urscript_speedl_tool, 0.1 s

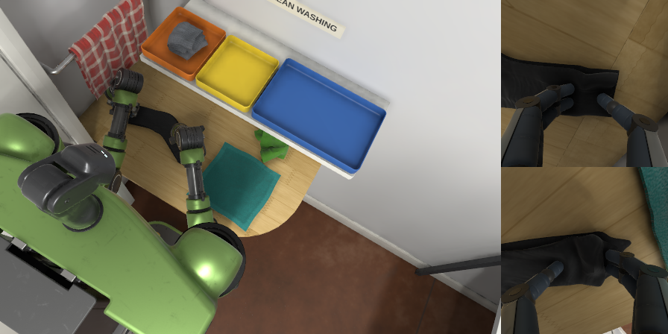R -112 1262 552, 1 100 -1, 53 -2 -85, 62, tips 0 -40 145, 12 39 146, -12 39 146. L -346 1262 708, 5 100 0, -98 5 21, 34, tips 0 27 145, 12 -23 147, -12 -24 147. Base. Camera 1284, 11 93 36, 99 -11 0

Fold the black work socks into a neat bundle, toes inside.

speedl(in_tool([0.000, 0.000, 0.000, 0.00, 0.00, 0.00]), a=5) # right
rq_move(140) # right
set_thumb([0.000, 0.000, 0.000]) # right
set_index([0.000, 0.000, 0.000]) # right
set_middle([0.000, 0.000, 0.000]) # right
speedl(in_tool([0.000, 0.000, 0.000, 0.00, 0.00, 0.00]), a=5) # left
rq_move(187) # left
set_thumb([0.000, 0.000, 0.000]) # left
set_index([0.000, 0.000, 0.000]) # left
set_middle([0.000, 0.000, 0.000]) # left
set_base([0.000, 0.000, 0.00])
